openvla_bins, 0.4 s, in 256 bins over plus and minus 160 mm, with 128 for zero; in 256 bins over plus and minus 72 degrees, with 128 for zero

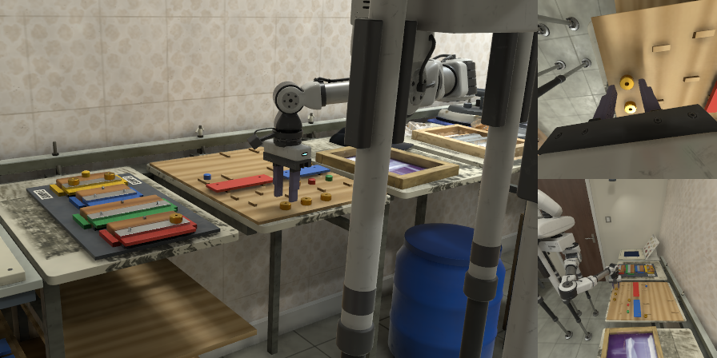R 39 34 1381, -2 96 29, -67 -23 71, 39. Base. Camera 478, 3 -96 -29

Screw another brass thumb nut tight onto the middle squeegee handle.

128 140 131 128 128 128 90 128 128 128
